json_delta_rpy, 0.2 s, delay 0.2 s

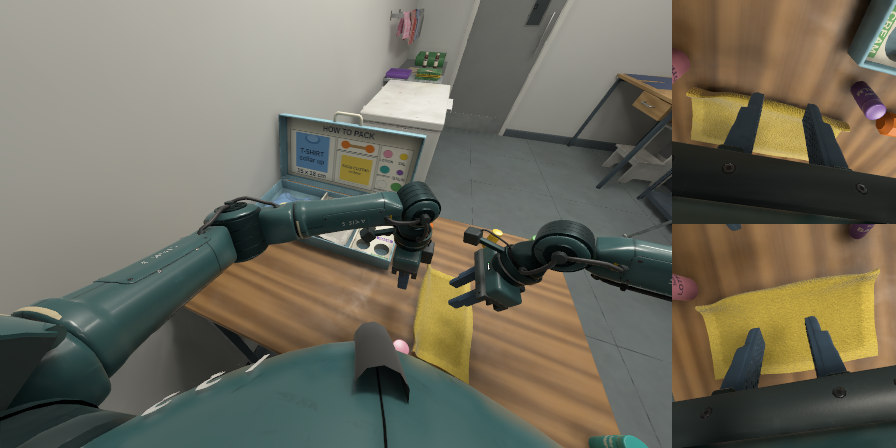R 382 -213 108, 9 35 -93, 97 -24 0, 40. L 412 -106 105, -2 -11 -99, 97 -24 0, 39. Base. Head 8 45. Camera 110 11 555, 70 10 -71, 14 -99 0

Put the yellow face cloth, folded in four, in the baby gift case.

{"right": {"position": {"x": -5.3, "y": -14.3, "z": -9.7}}, "left": {"position": {"x": -6.5, "y": -18.0, "z": -9.9}}}
